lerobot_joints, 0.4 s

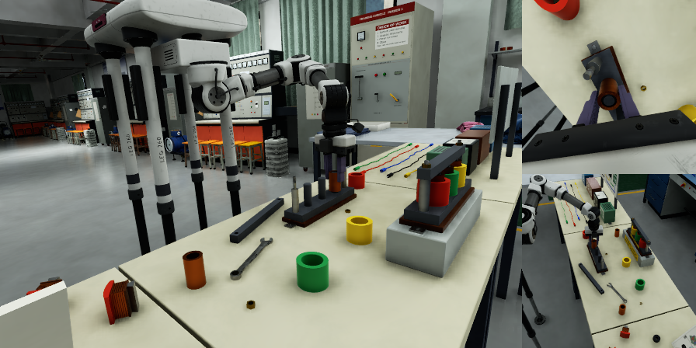R joints -76 104 103 122 84 72 56, 631 125 78, 0 0 -100, 99 -16 0, 34. Torso joints 628. Base. Camera 1083 -609 312, -70 67 -25, 71 70 -7
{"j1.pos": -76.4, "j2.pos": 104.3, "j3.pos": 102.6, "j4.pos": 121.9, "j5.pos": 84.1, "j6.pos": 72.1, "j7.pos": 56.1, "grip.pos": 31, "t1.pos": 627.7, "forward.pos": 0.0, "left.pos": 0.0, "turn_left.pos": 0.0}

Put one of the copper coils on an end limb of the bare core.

{"j1.pos": -76.2, "j2.pos": 103.8, "j3.pos": 103.4, "j4.pos": 121.8, "j5.pos": 85.0, "j6.pos": 71.6, "j7.pos": 55.9, "grip.pos": 43, "t1.pos": 627.7, "forward.pos": -0.1, "left.pos": 0.0, "turn_left.pos": 0.0}
